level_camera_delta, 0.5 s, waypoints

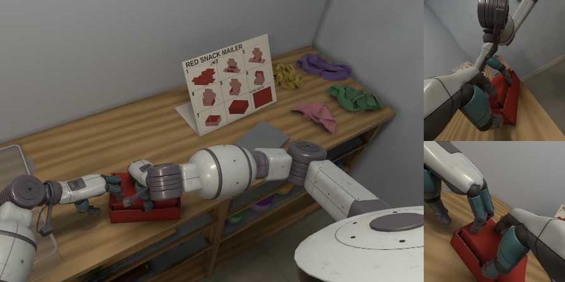R -126 936 602, -4 100 5, -46 -6 88, 93, tips 23 3 153, 30 116 154, 6 116 153. L -221 924 550, 27 94 21, -76 34 -56, 52, tips 21 -22 153, 30 -94 154, 6 -95 154. Base. Camera 1034, 7 75 66, 100 -10 0

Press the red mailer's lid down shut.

R503498500494500495473t498516500i499485501m500493501 L505508502500500500499t500500500i500501500m500499500 B500500500
